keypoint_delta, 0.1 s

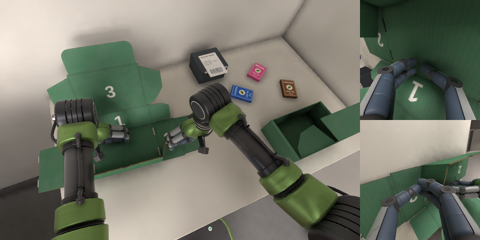R 15 593 226, -60 78 -17, -75 -62 -22, 0, tips 0 -5 143, 12 3 146, -12 3 146. L -159 616 253, 47 85 24, -84 51 -17, 8, tips 0 10 143, 12 -15 147, -12 -15 147. Base. Camera 636, 6 88 47, 100 -6 0

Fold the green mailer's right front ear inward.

R465500506501499496502499495t500500500i500500500m500501501 L502515496468521490532481504t500538507i500500500m500500500 B500500500
